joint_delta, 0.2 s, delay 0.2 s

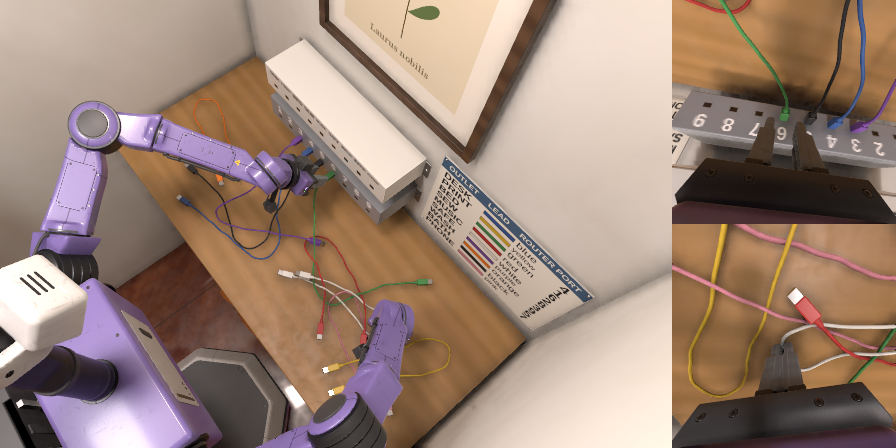R joints 126 15 19 94 -31 -41 33, 550 -204 16, 10 2 -99, -18 98 0, 4. L joints 119 41 55 102 -96 -60 88, 638 188 157, 64 0 -76, 0 100 0, 27. Torso joints 721. Base. Camera 290 -302 1220, 26 31 -91, 78 -63 1

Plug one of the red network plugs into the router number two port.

R501500500500500499500496 L518548525573540527364500 B500500500
